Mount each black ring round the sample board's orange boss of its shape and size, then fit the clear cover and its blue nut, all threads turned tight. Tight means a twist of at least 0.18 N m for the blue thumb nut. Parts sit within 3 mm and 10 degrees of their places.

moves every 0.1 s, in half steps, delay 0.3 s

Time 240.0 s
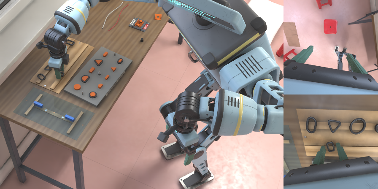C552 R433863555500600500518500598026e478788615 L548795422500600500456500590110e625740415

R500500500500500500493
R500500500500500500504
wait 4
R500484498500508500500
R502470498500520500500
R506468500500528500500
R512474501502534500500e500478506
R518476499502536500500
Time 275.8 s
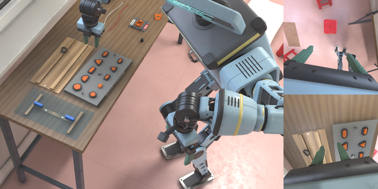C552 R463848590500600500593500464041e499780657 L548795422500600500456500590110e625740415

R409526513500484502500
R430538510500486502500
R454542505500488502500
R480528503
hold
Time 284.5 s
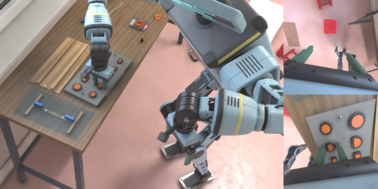C552 R478861540500600500413500550034e478784614 L548795422500600500456500590110e625739415

R498488496500538500500
R496488494500538500522
R496488492502536500500
R493488490502536500500e497490490
R491488490500538500500e499490490
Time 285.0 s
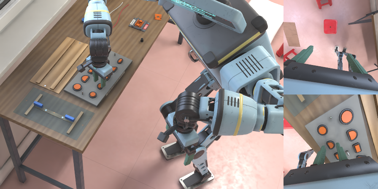C552 R477856539500600500433500574041e478783614 L548795422500600500456500590110e625739415

R491486488500538500500e499494490
R489486485500536500500e497492486
R489490483500536500500
R487484481500538500500
R487484479500538500500
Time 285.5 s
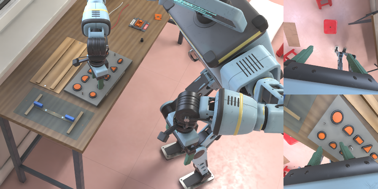C552 R475852536500600500462500593056e477781611 L548795422501600500456500590110e625739415

R485488477500538500500
R483490477500538500500
R485492477500536500500
R485494475500536500500
R483496475500536500500
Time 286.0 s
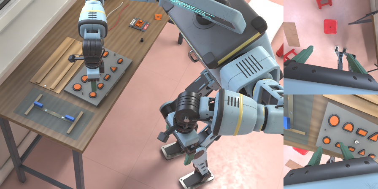C552 R471848530500600500498500600056e477780605 L548795422500600500456500590110e625739415

R483496475500538500500
R483498475500538502500
R482500473500536502500
R482500473500536500500e502492470
R482500473500538500500e502494468
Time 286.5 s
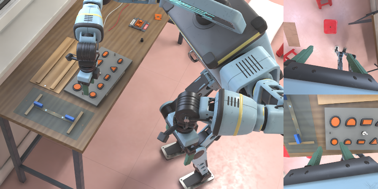C552 R466847523500600500533500594056e476780598 L548795422500600500456500590110e625739415

R480498471500538500500
R482502473500536500500
R480498471500536502500
R480500471500536500500
R480500471500538500500
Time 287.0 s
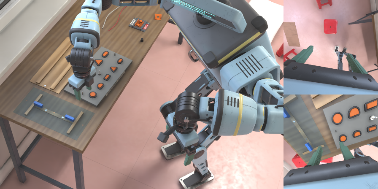C552 R462847516500600500561500579056e477780591 L548795422501600500456500590110e625739415

R478502471500538502500
R478504469500536502500
R480504469500536500500
R480506469500538500500
R480508471500538500500
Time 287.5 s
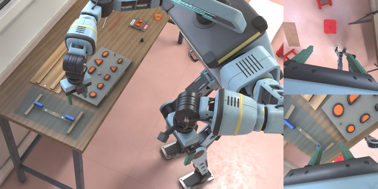C552 R456847507500600500587500550056e479781580 L548795422500600500456500590110e625739415

R483508475500536500500
R485508477500536502500
R487508481500538502500
R489510483500538502500
R489510487500536500500
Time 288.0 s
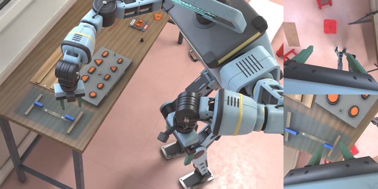C552 R451849500500600500599500516056e482784569 L548795422500600500456500590110e625739415

R491510488500536500500
R493510490500536500500
R496512494500536502500
R498514496500538502500
R498512498500536500500
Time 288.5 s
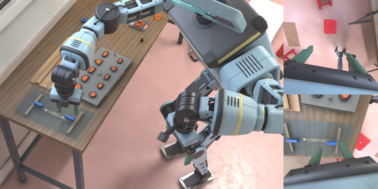C552 R449852496501600500598499480056e485786563 L548795422500600500456500590110e625739415

R498506500500522500500
R500502500
hold
hold
R506516498500498500500
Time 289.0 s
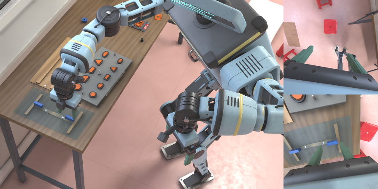C552 R448854495500600500590500457056e486788562 L548795422500600500456500590110e625739415

R510530497
R508534498
R504528500
R502518500
hold
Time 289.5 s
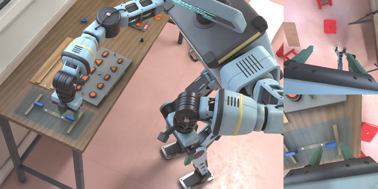C552 R449859495500600500591500458056e486789561 L548795422500600500456500590110e625739415

hold
R500500500500500500472
hold
hold
hold
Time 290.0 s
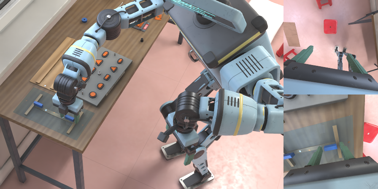C552 R450862495500600500591500458056e487792561 L548795422500600500456500590110e625739415

hold
hold
R500474500500502500500
R500450500500508500500
R500450504500520500500
R505466510502530500500
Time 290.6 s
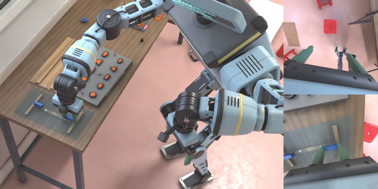C552 R450860495500600500590500457039e486791561 L548795422500600500456500590110e625739415

R505472516502534500500
R507472522500534500500e484472533
R510474531500534502500
R514474537500534500500
R516478541500534500500
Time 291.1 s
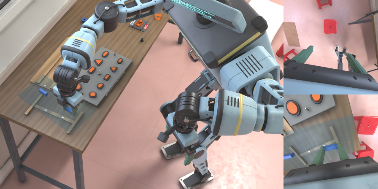C552 R451851497501600500578500437039e484785565 L548795422500600501456500590110e625739415

R516484543502534500500
R516488543502534500500
R516490543500534500500
R517492545500534500500
R519496547500534500500
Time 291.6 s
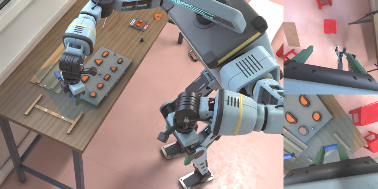C552 R455845509500600500550500414039e478778582 L548795422500600501456500590110e625739415

R519498547500534500500
R517498545500534500500
R517498545500536500500
R519502547502534500500
R519504547502534498500e502490542
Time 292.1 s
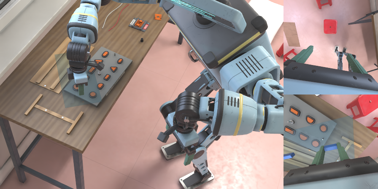C552 R460844522500600498519498402039e477776597 L548795422500600501456500590110e625739415

R519506545502534498500
R516510543502534500500
R514514539502534500500
R512516533500534500500
R510518528502534500500
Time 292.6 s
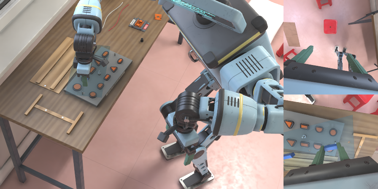C552 R465846535499600498486498401039e477774610 L548795422500600501456500590110e625739415

R507522518502534500500
R505522510502532500500
R502514506502520500500
hold
R500498500
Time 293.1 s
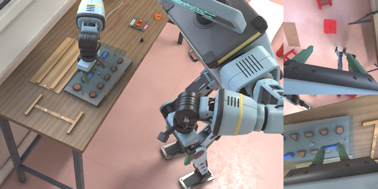C552 R467851541499600499455498411039e478777615 L548795422500600501456500590110e625739415

hold
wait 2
R502510500
R502520500502502500500
R502522500
R500518500
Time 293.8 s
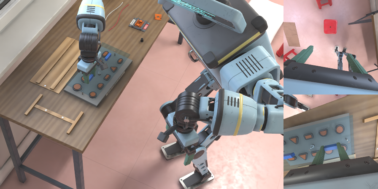C552 R467852541499600499453499412039e478777615 L548795422500600500456500590110e625739415

R500518500
R500516500
R500510500
hold
hold
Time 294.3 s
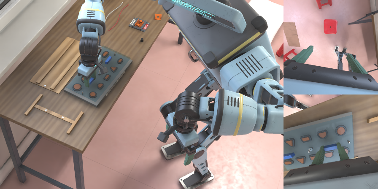C552 R467858541499600500452499412039e478780614 L548795422500600500456500590110e625739415

R500502500500500500512
hold
hold
hold
R500484504500496500500e500484504
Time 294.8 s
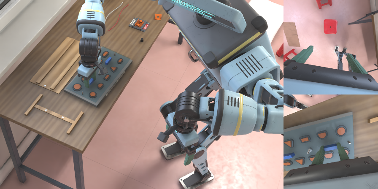C552 R467859541499600500452499412051e478780614 L548795422500600500456500590110e625739415

R499456510500490500500
R495446526500482500491
R493456552500472500500
R490474575500466500500
R489484585500464498500
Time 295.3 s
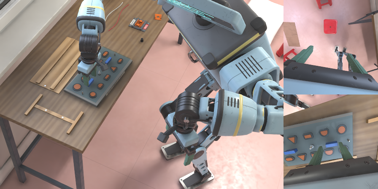C552 R467853543499600500457499410051e478778615 L548795422500600501456500590110e625740415

R489490589500464498500e533496578
R489494591500464500500
R489498589500464500500
R489500589500464500500
R489498587500464500500
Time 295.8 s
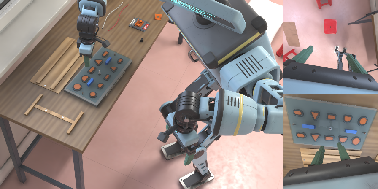C552 R464847566499600499491499400042e486775639 L548794422500600500456500590110e625738415

R489498587502464500500
R489498583502464500500
R489500583500464500500
R489500585500464500500
R491498585502464500500
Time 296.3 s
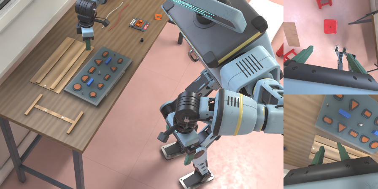C552 R461846591500600500525500403042e499778656 L548795422500600501456500590110e625739415

R491498585502464500500
R489500585500464500500
R489504587500464500500
R489506587500464500500
R489510587502464500500
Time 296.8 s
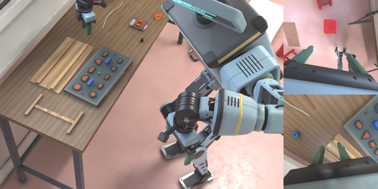C552 R458846611500600500553500415042e509781666 L548795422500600501456500590110e625739415

R489514587502464500500
R489520583500464500500
R490528577500464500500e523510509
R492536563500466500500e514510505
R495542544500470500500e506506500
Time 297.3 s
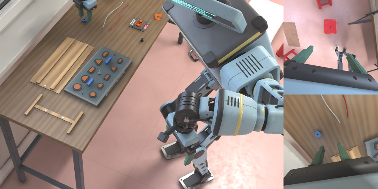C552 R455850638500600500581500441042e522783674 L548795422500600501456500590110e625739415

R497536524500480502500e500502500
R498518508500490502500e500502500
hold
hold
hold
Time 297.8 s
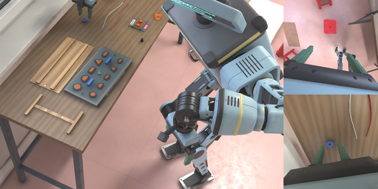C552 R453858648500600500592500460042e523785675 L548795422500600500456500590110e625739415

hold
R496518500
R492534498
R494536500
R498528500
R500516500
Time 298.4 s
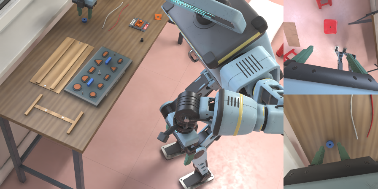C552 R453861648500600500592500460042e522785674 L548795422500600500456500590110e625739415

hold
hold
R500500500500500498472
hold
hold
